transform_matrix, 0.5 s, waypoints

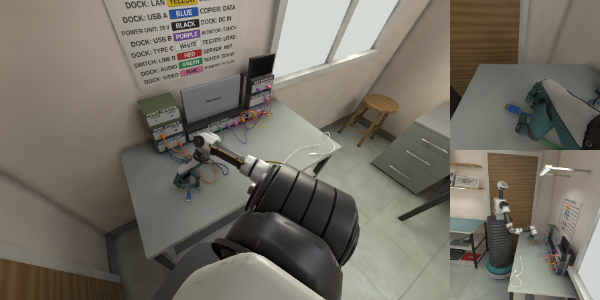R 371 -293 826, -31 39 -87, 78 63 0, 13, tips 18 27 107, 17 67 108, 7 43 75, -10 40 66, -21 39 60. Base. Head -56 48. Camera 40 -70 1496, 36 -55 -75, -83 -56 1
matrix: -0.545 0.779 -0.311 0.371 0.675 0.627 0.389 -0.293 0.498 0.002 -0.867 0.826; gripper: 0.013; thumb: 0.018 0.027 0.107; index: 0.017 0.067 0.108; middle: 0.007 0.043 0.075; ring: -0.010 0.040 0.066; little: -0.021 0.039 0.060
base: 0.000 0.000 0.000
head: -0.978 0.841

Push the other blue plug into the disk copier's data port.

matrix: -0.543 0.780 -0.311 0.356 0.677 0.626 0.387 -0.277 0.497 0.000 -0.868 0.809
